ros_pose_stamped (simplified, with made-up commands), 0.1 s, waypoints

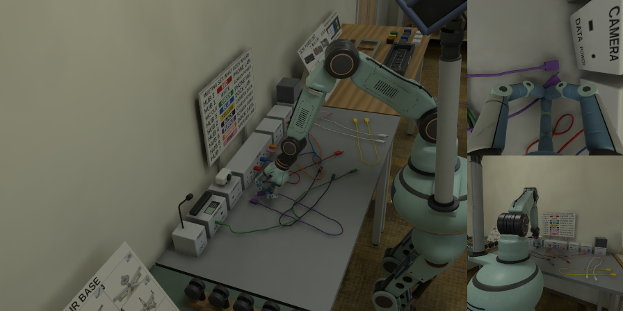R 531 165 834, 43 11 -89, 64 -73 22, 1, tips 0 -9 132, 6 4 128, -8 6 132. Base. Camera -65 1486 1977, 40 -73 -55, -90 -42 -9
pose: {position: {x: 0.5311, y: 0.1645, z: 0.8339}, orientation: {x: 0.902, y: 0.364, z: 0.228, w: 0.030}}
gripper: {position: 0.0011}
thumb: {thumb_x: 0.0000, thumb_y: -0.0086, thumb_z: 0.1318}
index: {index_x: 0.0060, index_y: 0.0037, index_z: 0.1285}
middle: {middle_x: -0.0077, middle_y: 0.0065, middle_z: 0.1320}
base: {forward: 0.0000, left: 0.0000, turn_left: 0.000}

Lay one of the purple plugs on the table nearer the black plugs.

pose: {position: {x: 0.5258, y: 0.1622, z: 0.8473}, orientation: {x: 0.918, y: 0.322, z: 0.230, w: 0.029}}
gripper: {position: 0.0000}
thumb: {thumb_x: 0.0000, thumb_y: -0.0026, thumb_z: 0.1275}
index: {index_x: 0.0028, index_y: 0.0021, index_z: 0.1264}
middle: {middle_x: 0.0001, middle_y: -0.0004, middle_z: 0.1255}
base: {forward: -0.0003, left: -0.0001, turn_left: 0.000}
